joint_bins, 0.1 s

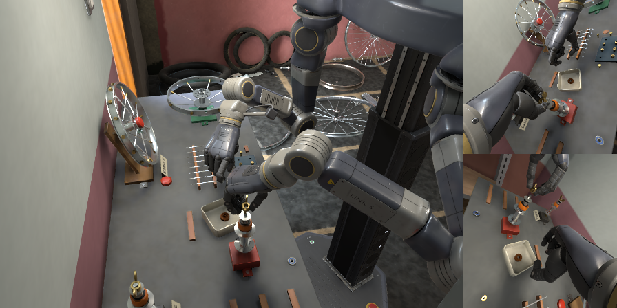R joints 62 5 -62 122 32 -85 -30, 413 -116 957, 13 11 -99, 76 63 17, 21, tips 16 22 106, 17 72 107, 6 44 74, -10 40 66, -22 39 60. L joints 42 66 -77 107 70 -69 -2, 449 44 1025, 2 -3 -100, -50 87 -4, 10, tips 15 -33 124, 21 -59 125, 4 -58 125, -12 -52 122, -27 -55 109. Torso joints 635. Base. Camera 749 489 1617, -39 -66 -64, -86 51 0

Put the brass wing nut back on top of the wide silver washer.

128 128 128 128 128 128 128 56 128 128 128 128 128 128 128 128 128 128 128 128 128 128 128 129 127 127 128 127 129 128 0 128 128 128 128 128 128 128 128 128 128 128 128 128 128 128 128 128 128 128
